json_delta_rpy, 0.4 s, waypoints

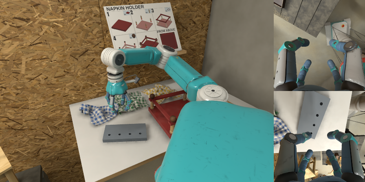R 401 -232 198, -1 0 -100, 0 100 0, 51, tips 0 -32 123, 32 0 123, 0 32 123, -32 0 123. L 309 298 197, -1 0 -100, 57 -82 -1, 61, tips 0 37 123, 38 0 123, 0 -37 123, -37 0 123. Base. Camera 80 282 603, 36 -80 -49, -92 -39 -4

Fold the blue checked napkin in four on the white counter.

{"right": {"position": {"x": -0.3, "y": -0.5, "z": 0.3}, "thumb": {"thumb_x": 0.0, "thumb_y": 0.1, "thumb_z": 0.0}, "index": {"index_x": 0.5, "index_y": 0.0, "index_z": 0.1}, "middle": {"middle_x": 0.0, "middle_y": -0.1, "middle_z": 0.1}, "ring": {"ring_x": 0.1, "ring_y": 0.0, "ring_z": 0.1}}, "left": {"position": {"x": -0.4, "y": 0.0, "z": -0.2}, "rotation": {"roll": 0.1, "pitch": 0.0, "yaw": 0.4}, "index": {"index_x": 0.8, "index_y": 0.0, "index_z": 0.1}, "middle": {"middle_x": 0.0, "middle_y": 0.0, "middle_z": 0.3}, "ring": {"ring_x": -0.8, "ring_y": 0.0, "ring_z": 0.1}}, "base": {"forward": 50.6, "left": 4.4, "turn_left": -13.5}}
